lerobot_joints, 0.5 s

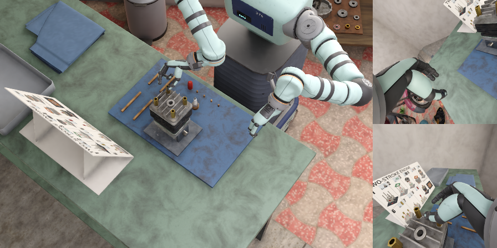R joints 143 28 -113 91 -133 114 -30, 587 -43 273, 77 2 -64, 2 -100 0, 14, tips 13 21 104, 13 58 105, 5 37 62. L joints 78 82 -30 105 116 -105 65, 538 306 286, 0 1 -100, -99 17 0, 34, tips 13 -16 104, 17 -63 105, 4 -63 105. Torso joints 181. Base. Camera 1276 623 1719, -37 -31 -87, -62 79 -2
{"right_j1.pos": 143.0, "right_j2.pos": 28.1, "right_j3.pos": -113.4, "right_j4.pos": 90.9, "right_j5.pos": -132.8, "right_j6.pos": 113.7, "right_j7.pos": -30.0, "right_grip.pos": 17, "right_thumb_x.pos": 13.0, "right_thumb_y.pos": 20.9, "right_thumb_z.pos": 104.0, "right_index_x.pos": 12.9, "right_index_y.pos": 58.3, "right_index_z.pos": 104.8, "right_middle_x.pos": 5.4, "right_middle_y.pos": 36.7, "right_middle_z.pos": 62.1, "left_j1.pos": 77.6, "left_j2.pos": 82.0, "left_j3.pos": -29.8, "left_j4.pos": 104.7, "left_j5.pos": 116.4, "left_j6.pos": -105.5, "left_j7.pos": 64.6, "left_grip.pos": 42, "left_thumb_x.pos": 12.9, "left_thumb_y.pos": -16.0, "left_thumb_z.pos": 104.0, "left_index_x.pos": 17.5, "left_index_y.pos": -63.0, "left_index_z.pos": 105.4, "left_middle_x.pos": 3.6, "left_middle_y.pos": -62.6, "left_middle_z.pos": 105.1, "t1.pos": 180.9, "forward.pos": 0.0, "left.pos": 0.0, "turn_left.pos": 0.0}

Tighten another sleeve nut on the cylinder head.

{"right_j1.pos": 139.8, "right_j2.pos": 39.9, "right_j3.pos": -110.6, "right_j4.pos": 102.0, "right_j5.pos": -140.3, "right_j6.pos": 96.0, "right_j7.pos": -31.3, "right_grip.pos": 17, "right_thumb_x.pos": 13.2, "right_thumb_y.pos": 20.2, "right_thumb_z.pos": 104.0, "right_index_x.pos": 12.5, "right_index_y.pos": 58.5, "right_index_z.pos": 104.8, "right_middle_x.pos": 5.4, "right_middle_y.pos": 36.7, "right_middle_z.pos": 61.5, "left_j1.pos": 77.6, "left_j2.pos": 82.1, "left_j3.pos": -29.7, "left_j4.pos": 104.7, "left_j5.pos": 116.4, "left_j6.pos": -105.5, "left_j7.pos": 64.5, "left_grip.pos": 42, "left_thumb_x.pos": 12.8, "left_thumb_y.pos": -15.7, "left_thumb_z.pos": 104.0, "left_index_x.pos": 17.4, "left_index_y.pos": -63.0, "left_index_z.pos": 105.0, "left_middle_x.pos": 3.6, "left_middle_y.pos": -61.8, "left_middle_z.pos": 105.1, "t1.pos": 180.9, "forward.pos": 0.1, "left.pos": -0.1, "turn_left.pos": 0.0}
